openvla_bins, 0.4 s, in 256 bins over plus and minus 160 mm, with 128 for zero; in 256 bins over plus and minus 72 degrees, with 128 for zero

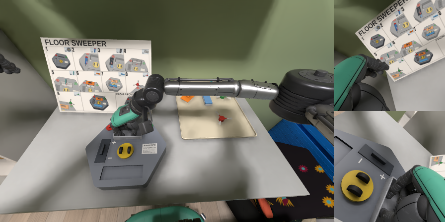R -139 84 451, -2 65 76, -100 3 -5, 9, tips 15 32 124, 14 67 127, 6 43 75, -10 40 66, -21 39 60. L -356 -56 254, -2 66 75, 13 75 -65, 96, tips 15 12 123, 21 -106 124, 4 -106 125, -13 -107 122, -28 -104 102. Base. Head -7 37. Camera 448, 2 -66 -75

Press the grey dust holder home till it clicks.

127 136 137 128 128 128 20 128 128 128 128 125 128 128 128 128 128 128 128 128 128 128 128 128 128 128 128 128 255 128 128 128 128 128 128 128 128 128 128 128 128 128 128 128 128 128 128 128 128
